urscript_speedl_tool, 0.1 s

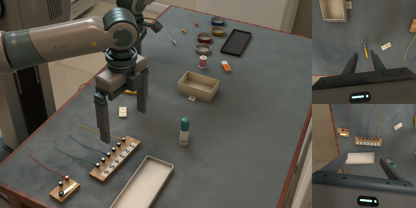R -69 681 759, 0 100 0, 60 0 80, 128. L -61 790 1121, 1 100 0, -31 1 -95, 50. Camera 1653, 1 63 77, 100 -1 0

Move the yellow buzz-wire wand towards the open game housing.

speedl(in_tool([0.000, 0.000, 0.000, 0.00, 0.00, 0.00]), a=5) # right
rq_move(0) # right
speedl(in_tool([0.001, 0.005, -0.003, 0.00, 0.00, 0.00]), a=5) # left
rq_move(156) # left
